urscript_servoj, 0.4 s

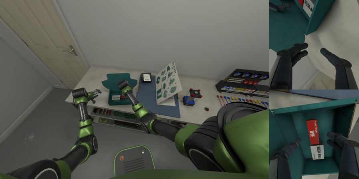R joints -22 26 76 -20 -67 -146, 656 -28 75, 0 3 -100, -99 17 0, 70, tips 0 -44 145, 12 43 147, -12 43 147. L joints 8 16 95 -1 -90 -64, 673 227 130, 61 -49 -63, -19 68 -71, 33, tips 0 26 146, 12 -25 147, -12 -25 146. Torso joints 644. Base. Head -12 52. Camera 108 -14 843, 60 -13 -79, -21 -98 0
servoj([-0.3758, 0.4498, 1.3322, -0.3496, -1.1715, -2.5475]) # right
rq_move(114) # right
set_thumb([0.000, -0.044, 0.145]) # right
set_index([0.012, 0.043, 0.147]) # right
set_middle([-0.012, 0.043, 0.147]) # right
servoj([0.1422, 0.2770, 1.6572, -0.0124, -1.5766, -1.1222]) # left
rq_move(187) # left
set_thumb([0.000, 0.026, 0.146]) # left
set_index([0.012, -0.025, 0.147]) # left
set_middle([-0.012, -0.025, 0.146]) # left
set_torso([0.644])
set_base([0.000, 0.000, 0.0000])
set_head([-0.2085, 0.9061])

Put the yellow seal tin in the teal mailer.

servoj([-0.3186, 0.3849, 1.5270, -0.2946, -1.3939, -1.9952]) # right
rq_move(92) # right
set_thumb([0.000, -0.049, 0.145]) # right
set_index([0.012, 0.048, 0.147]) # right
set_middle([-0.012, 0.048, 0.147]) # right
set_thumb([0.000, 0.025, 0.146]) # left
set_middle([-0.012, -0.024, 0.146]) # left
set_base([0.000, 0.000, -0.0005])
set_head([-0.2060, 0.9070])
